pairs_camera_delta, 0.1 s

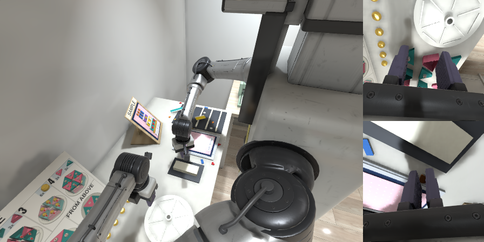R 11 160 885, 4 74 67, -94 25 -23, 11. L -126 254 592, 4 74 67, 94 20 -28, 44. Base. Camera 763, -4 -74 -67

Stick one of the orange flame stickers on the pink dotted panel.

R: position x=-2 y=-17 z=+18 rotation rx=+1.0 ry=+19.7 rz=+17.7 grip=-11 | L: position x=+0 y=+0 z=+0 | base forward=+0 left=+0 turn_left=+0.0
